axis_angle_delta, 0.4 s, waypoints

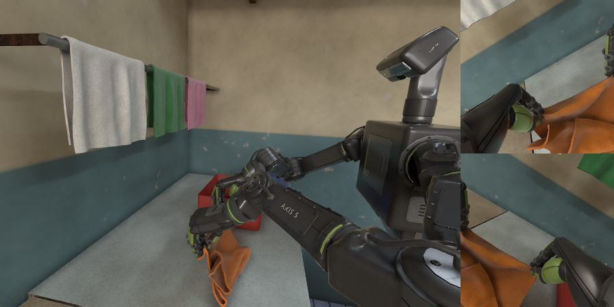R 531 35 153, 17 19 -97, 98 5 18, 0, tips 15 41 125, 22 53 126, 3 56 124, -13 48 122, -27 50 110. L 518 226 152, 18 -18 -97, -98 -6 -17, 0, tips 15 -39 125, 22 -53 126, 3 -52 125, -12 -47 121, -28 -49 110. Base. Camera 347 701 487, 23 -95 -21, -97 -24 4

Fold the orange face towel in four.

right position: 0.9 -0.1 5.6; rotation: 0.10 -0.99 -0.08 5.6; thumb: 0.5 3.8 -2.1; index: -0.3 -2.4 -1.1; middle: 0.1 -0.7 -0.3; ring: 0.0 0.0 0.0; little: 0.0 0.1 0.0
left position: 1.2 0.1 5.7; rotation: -0.01 -0.99 -0.13 5.9; thumb: 0.5 -3.8 -2.1; index: -0.3 2.5 -1.2; middle: 0.1 0.9 -0.5; ring: 0.0 0.0 0.0; little: 0.0 -0.1 0.0
base: 0.0 0.0 0.0
